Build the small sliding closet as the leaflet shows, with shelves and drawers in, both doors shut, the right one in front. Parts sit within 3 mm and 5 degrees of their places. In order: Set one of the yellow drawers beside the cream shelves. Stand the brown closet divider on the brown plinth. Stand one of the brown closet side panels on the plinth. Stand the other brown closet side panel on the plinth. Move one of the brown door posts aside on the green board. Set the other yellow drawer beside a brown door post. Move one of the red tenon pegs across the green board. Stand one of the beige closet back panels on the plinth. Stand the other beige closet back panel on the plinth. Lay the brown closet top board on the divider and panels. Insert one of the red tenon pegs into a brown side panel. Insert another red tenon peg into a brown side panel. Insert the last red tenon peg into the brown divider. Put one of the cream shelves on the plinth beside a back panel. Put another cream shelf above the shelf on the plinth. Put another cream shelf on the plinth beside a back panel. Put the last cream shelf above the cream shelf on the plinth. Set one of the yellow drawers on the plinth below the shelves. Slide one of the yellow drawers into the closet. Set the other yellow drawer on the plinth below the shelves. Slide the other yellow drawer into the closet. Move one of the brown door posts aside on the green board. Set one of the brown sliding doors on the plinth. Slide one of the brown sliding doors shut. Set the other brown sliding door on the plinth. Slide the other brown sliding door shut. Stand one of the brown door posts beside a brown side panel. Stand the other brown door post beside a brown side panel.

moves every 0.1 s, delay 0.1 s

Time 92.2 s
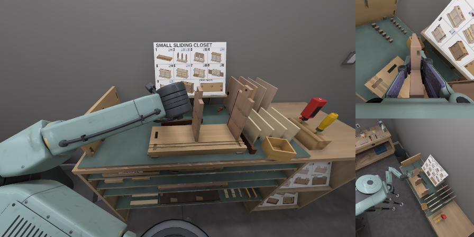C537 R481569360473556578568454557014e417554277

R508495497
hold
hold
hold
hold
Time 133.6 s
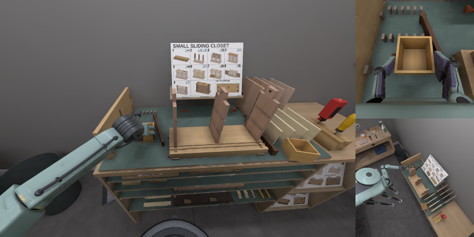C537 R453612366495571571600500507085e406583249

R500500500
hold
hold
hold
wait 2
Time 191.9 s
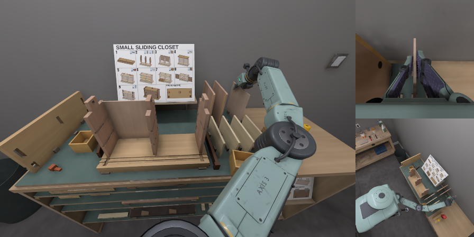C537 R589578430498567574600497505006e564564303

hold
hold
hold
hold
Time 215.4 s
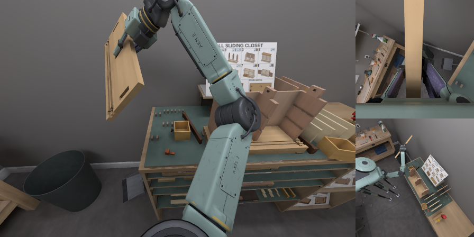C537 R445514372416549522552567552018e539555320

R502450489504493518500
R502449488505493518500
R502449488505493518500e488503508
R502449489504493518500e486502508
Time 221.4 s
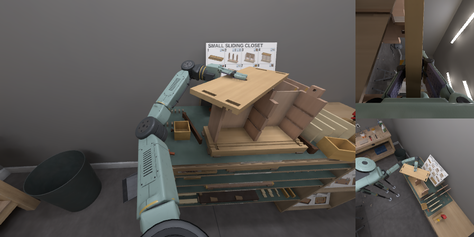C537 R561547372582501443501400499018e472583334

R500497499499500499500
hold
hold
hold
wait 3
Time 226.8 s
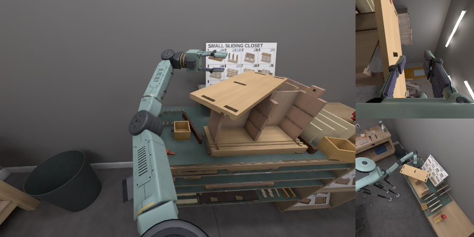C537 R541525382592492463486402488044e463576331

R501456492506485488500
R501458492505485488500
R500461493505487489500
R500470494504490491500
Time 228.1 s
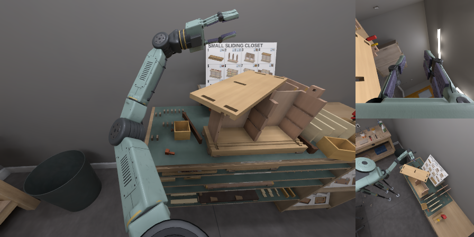C538 R541502378596474486471408472044e453577325

B456491500
B447489500
B440488501
B438488501
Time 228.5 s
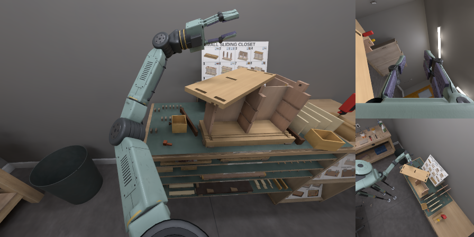C537 R542502378596475486471408472044e454577323

B437488500
B441488500
B449489500
B458491500
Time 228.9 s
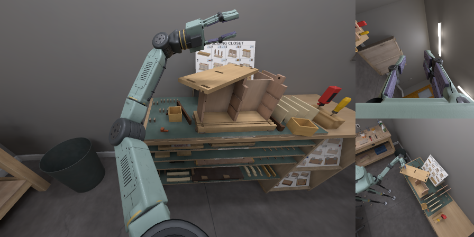C537 R542502378596475486472409471044e454578324

B469494500
B481497501
hold
hold
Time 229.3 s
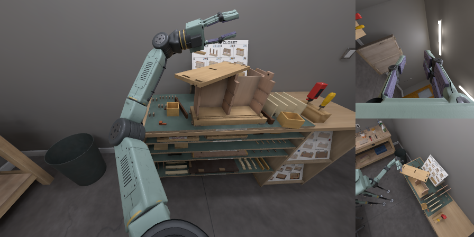C537 R542502378596475486472409471044e453578326

hold
hold
hold
hold
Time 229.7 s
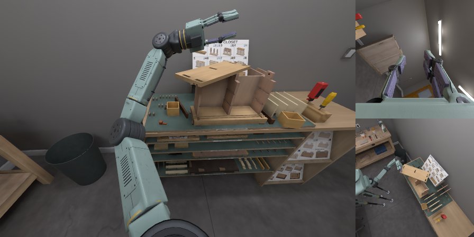C537 R542502378596475486471408471044e453577326

hold
R503501497500498498500
R507503494499495496500
R513507489499492493500
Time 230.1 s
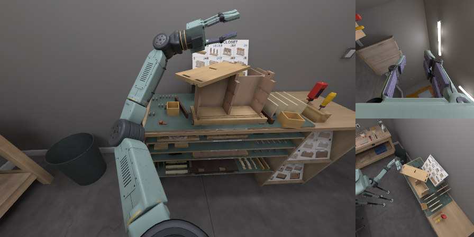C537 R543503377595472489470409471044e451580325

R516510485499488491500
R516515483498485490500
R511520483498484491500
R503527484498483493500
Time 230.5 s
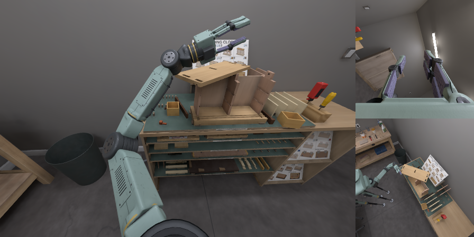C537 R550510370590458512464413466044e443593319

R498532485497482495500
R495533487496482496500
R495532490496482497500
R497530495495481497500
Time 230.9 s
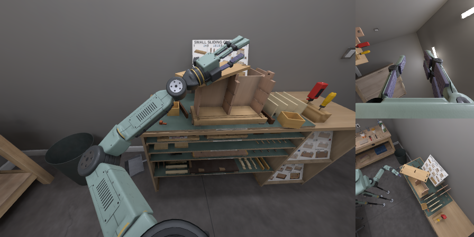C537 R548524365581454538469413461044e427592305

R500525501495482498500
R504520508494482499500
R506516513493481499500
R509512516493481499500
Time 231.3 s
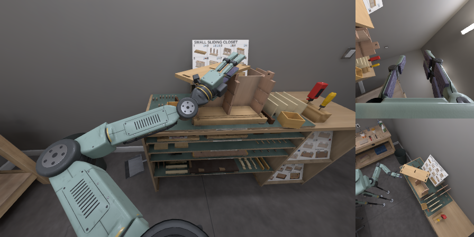C537 R549532368566457561477410462044e424570299

R511510519493482500500
R511509520492482500500e530461518
R511508519492481499500e533480527
R512508519493481499500e535498534
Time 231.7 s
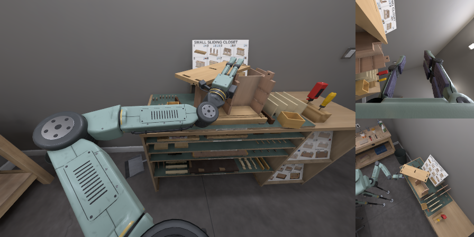C537 R553536375550463579485407466044e435555306

R512510520492481500500e539504536
R512509519492482499500e542506535
R513509518492482499500e546504533
R512510518493482499500e548500528
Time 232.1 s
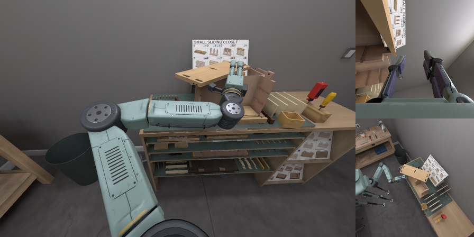C537 R558541384524473593493404474044e451557320

R512510519492481499500
R512509518492481499500
R512508517493482499500
R512509518493482499500
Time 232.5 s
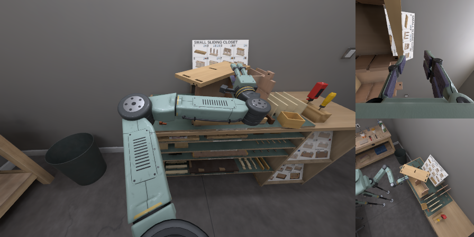C537 R563545392497483598498402483044e471556329

R512510518492481499500
R512510517492482499500
R513509517493482499500
R512509517493482499500e550502502
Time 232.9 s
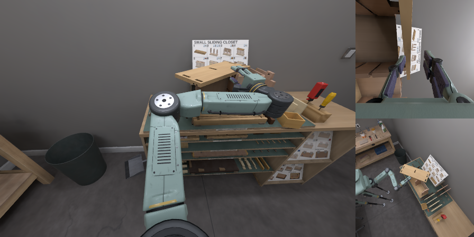C537 R567548398474492596500400492044e493557333

R511509515493484500500
R508507511495488500500
R506505508497493499500
R503502504498497499500
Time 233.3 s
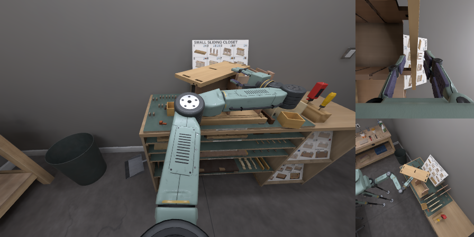C537 R570552403456500590500400500044e508558332

R501500501499499500500
hold
hold
hold
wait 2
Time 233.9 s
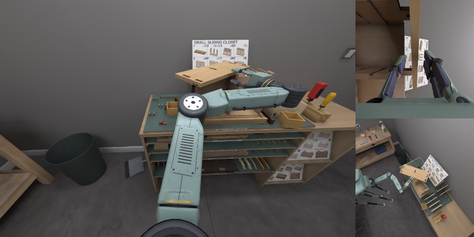C537 R570551403456500590500400500044e509559332

R498500505
R495500511
R489500522
R486500530501501500500
R483500534
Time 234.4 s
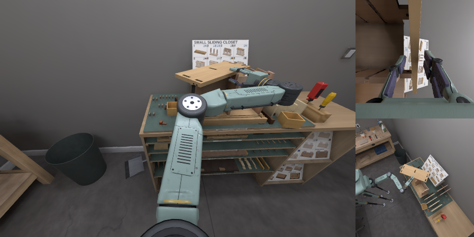C537 R566551412456500590500400500044e507560333

R485501531e492501501
R488500526500501500500
R491500520
R494501513
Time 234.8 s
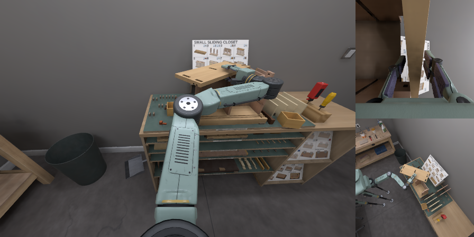C537 R561551423456500590500400500044e505560334

R496500508
hold
hold
R501500500500500500460
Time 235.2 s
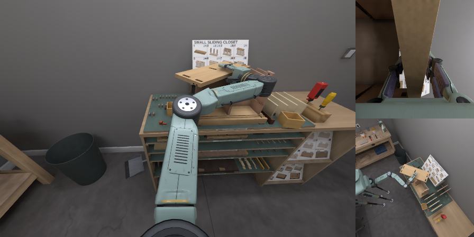C537 R560551425456500590500400500044e504561334

R500500500500500500460
R500500500500500500460
R500500500500500500460
hold
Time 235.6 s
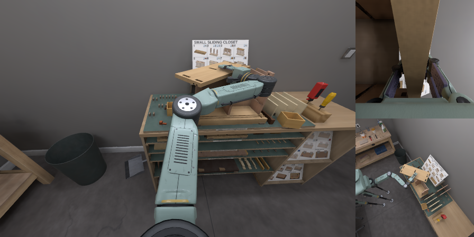C537 R560551425456500590500400500026e504561334

hold
hold
hold
hold
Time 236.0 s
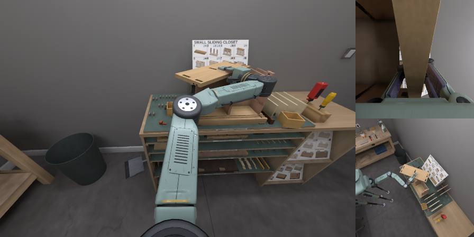C537 R560551425456500590500400500018e504561334

hold
R501492499500501500500
R503483498500502500500
R511471493501506500500
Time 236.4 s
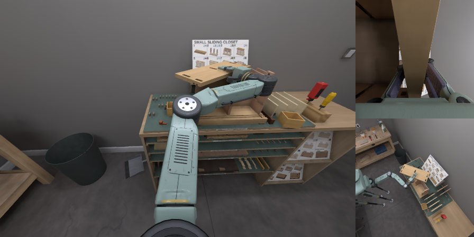C537 R560549425458501591499400500018e504560333

R520464486501511502500
R526463482501515503500e489481494
R529467481501516502500e490488496
R533474479501517501500e493500500
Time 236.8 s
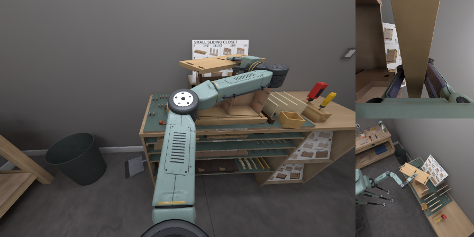C537 R573534417480500598501400500018e501554331

R535486480501517500500e496505502
R532501489501517500500e493508503
R528514498501517501500e488512504
R519529504501516501500e482519506
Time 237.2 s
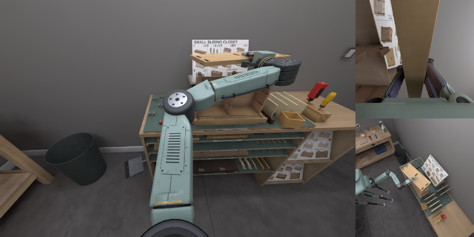C537 R586536414506500600500400500018e497557333

R511536505501514501500e478523506
R505531504500510501500e483521505
R502520502500505501500e488512502
R501510500e496506501
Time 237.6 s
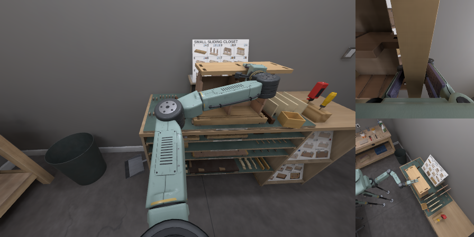C537 R588548415519500598500400500018e490565335

R501504499e498502500
R500501499501500501500e499500500
Re499500500
hold
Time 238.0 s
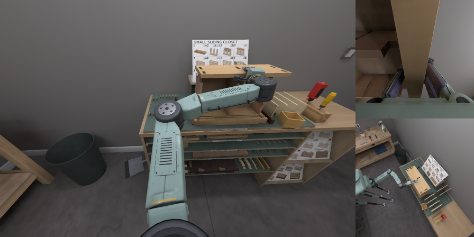C537 R588550415519500598500400500018e490566335

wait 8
R499497499
hold
hold
R500497500
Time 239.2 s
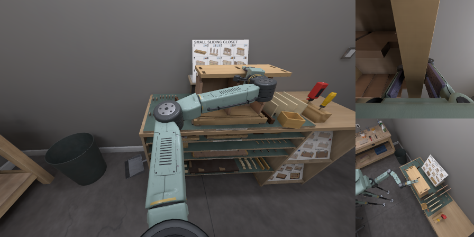C537 R588549415519500598500400500018e490566335

hold
R500498499
R500500499
R500501499
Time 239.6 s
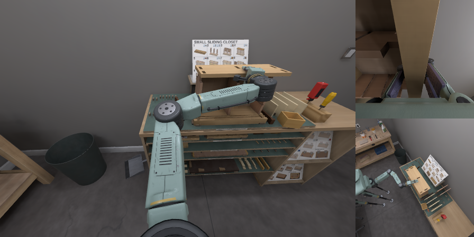C537 R588550415519500598500400500018e490567335

R500503500502500501500
R500504500
R500504500
R500503499
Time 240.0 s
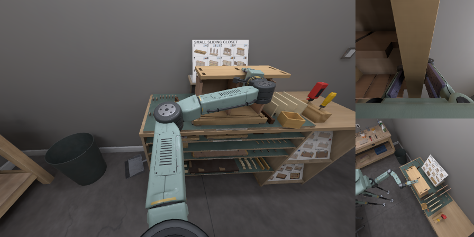C537 R588551415519499598500400499018e490568335

R500504499
R500505500
R500504500
R500504500
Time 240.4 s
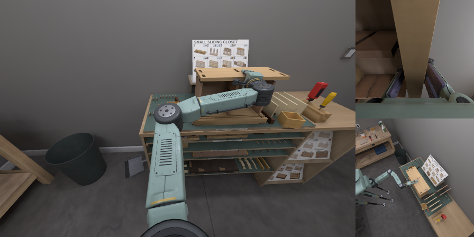C537 R588554415519499598500400499018e489569336

R499504500e500499500
R499504500e500499500
R500504500e499501500
R500504500e499501500
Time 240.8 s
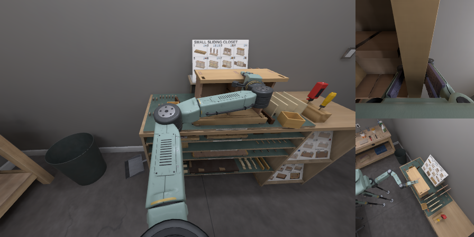C537 R588557415519499598500400499018e489570336

R500504500
R499504500
R499504500
R500504500
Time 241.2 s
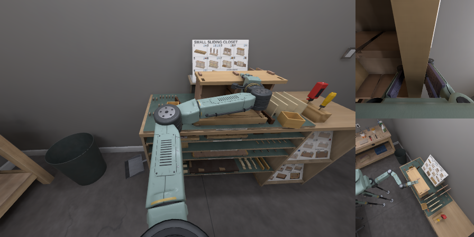C537 R588559415519499598500400499018e489571336

R500504500
R500503500
R500502500
R500502500
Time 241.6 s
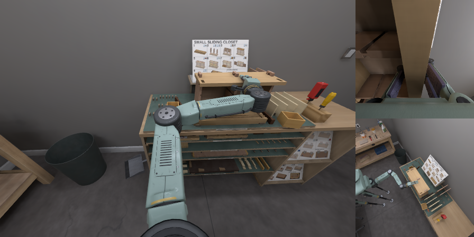C537 R588561415519499598500400499018e489572336

R500499500
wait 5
R500500500500500500516
hold
hold
hold
hold
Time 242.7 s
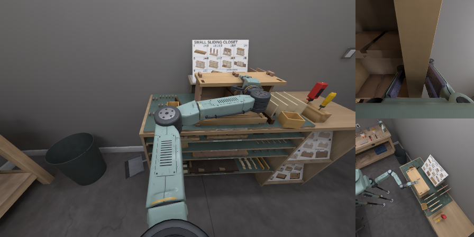C537 R588561415519499598500400499019e489572336

hold
hold
hold
hold
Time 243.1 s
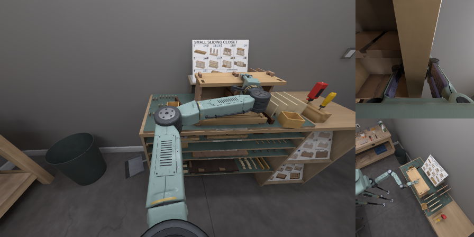C537 R588561415519499598500400499034e489572336

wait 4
R500501501
hold
R500500500
hold
hold
R499500496499500500500
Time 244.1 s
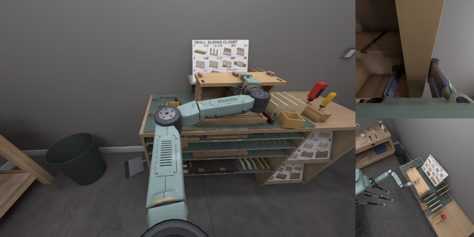C537 R588561415519499598500400499034e489573336

R498500490
R496500479
R494500468
R491500462500501501500e487497498
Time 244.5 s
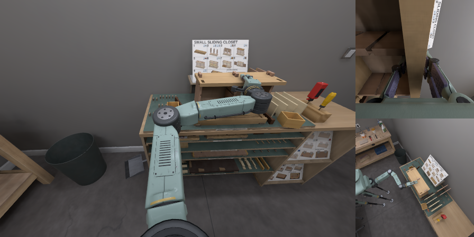C537 R587561407519500598500400500034e486572336

R489500463501501502510e484495497
R486500467502503504500e478493495
R483499472504504506500e471492493
R478498479506506508500
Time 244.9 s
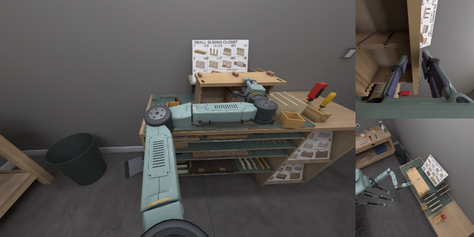C537 R582561394523498597504400497041e476570334

R475498485507508511500
R473498489508510513500
R471498490509511513500
R471498490509511513500e449490471
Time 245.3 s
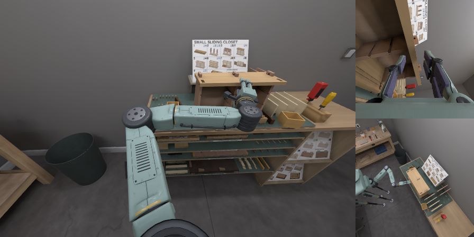C537 R571560387535493593519403485044e456567326

R472498491509511513500e453489468
R472498490509511513500
R471498490509511513500
R472498490509510513500
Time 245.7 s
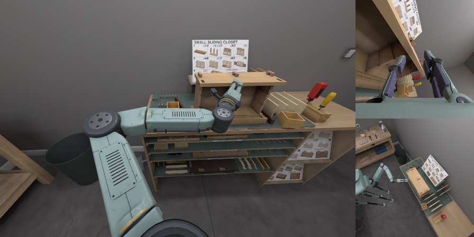C537 R558559383553489584535412466044e437563312

R472498490509510514500
R472498490509511513500
R471498490509511513500
R471499491508511513500
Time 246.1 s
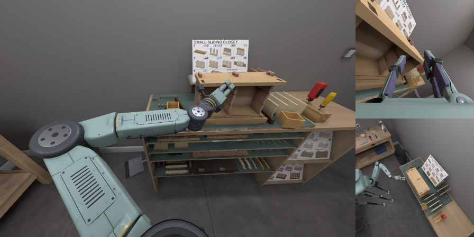C537 R546558378567490574545426450044e423562294

R472498491508511513500
R471498490509511513500
R471499490509511513500
R471499491509510513500
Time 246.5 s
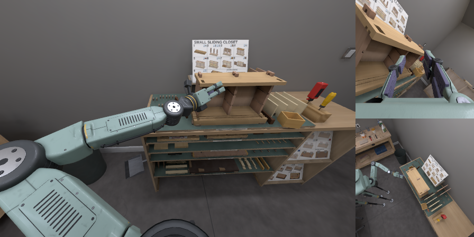C537 R534558374579496561548442434044e415563279

R472498491509510513500
R472498490509511513500
R471498491509511513500
R472498492508511513500
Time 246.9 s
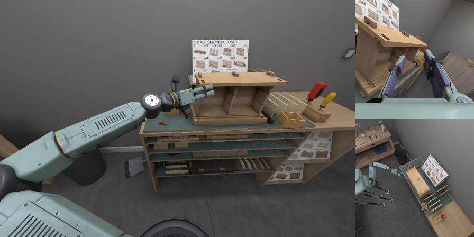C537 R523557370586504550547459422044e411567270

R474498492508510512500
R479499493507508509500
R486499495504505506500
R493500498502503503500
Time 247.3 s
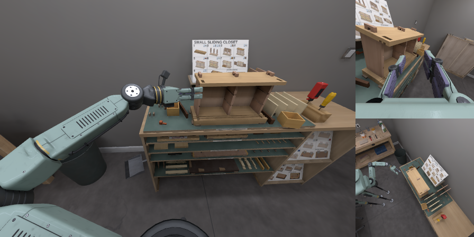C537 R513557366591513540542475413044e410569267

hold
hold
R500499501
hold
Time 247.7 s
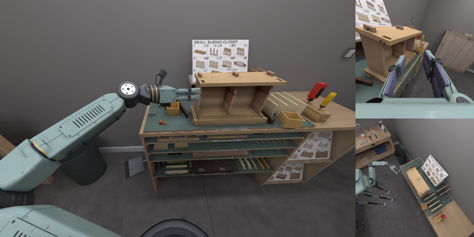C537 R512557366591514538541477412044e410570267

B501500500
B508501500
B519502500
B532503500
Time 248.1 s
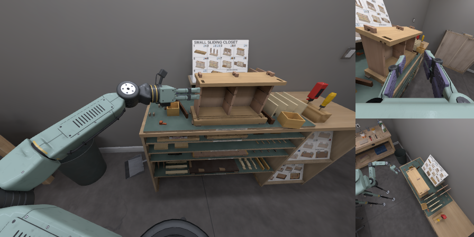C537 R512556366591514538541477412044e410570268

B543504500
B552504501
B558505501
B564506501
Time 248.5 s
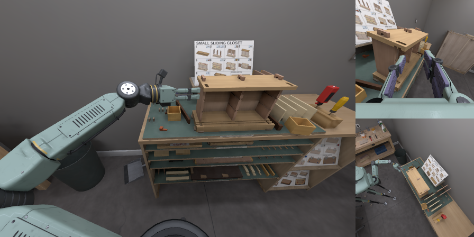C537 R512557366591514538541477412044e409569271

B566506500
B566506500
B564506500
B559505501
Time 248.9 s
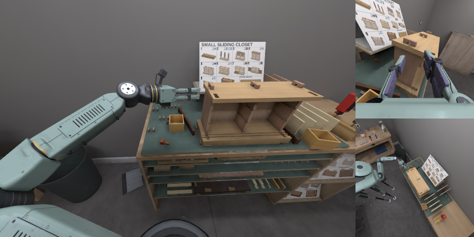C537 R512557366591514538541477412044e409569271

B552504501
B543504500
B533503500
B520502500
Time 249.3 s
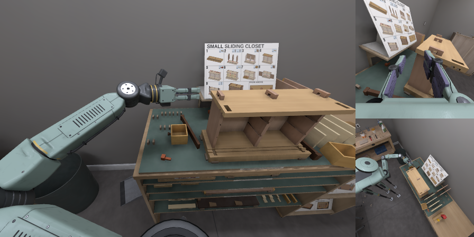C537 R512557366591514538541477412044e410569269

B508501500
hold
hold
hold
